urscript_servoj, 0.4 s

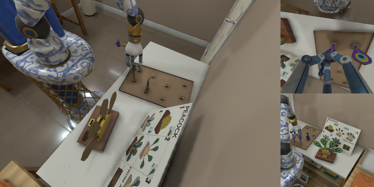R joints -38 31 -2 113 -21 42 -15, 427 183 128, 9 -25 -96, 40 90 -20, 0, tips 0 -7 144, 6 1 145, -8 5 146. Torso joints 562. Base. Camera 682 -246 669, -22 47 -85, 87 48 4
servoj([-0.6551, 0.5426, -0.0405, 1.9796, -0.3680, 0.7273, -0.2624])
rq_move(255)
set_thumb([0.000, -0.007, 0.144])
set_index([0.006, 0.001, 0.145])
set_middle([-0.008, 0.005, 0.146])
set_torso([0.562])
set_base([0.000, 0.000, 0.0000])

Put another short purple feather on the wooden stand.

servoj([-0.6473, 0.5047, -0.0327, 1.9699, -0.3575, 0.7746, -0.2824])
rq_move(177)
set_thumb([0.000, 0.021, 0.123])
set_index([-0.030, -0.017, 0.108])
set_middle([0.030, -0.017, 0.108])
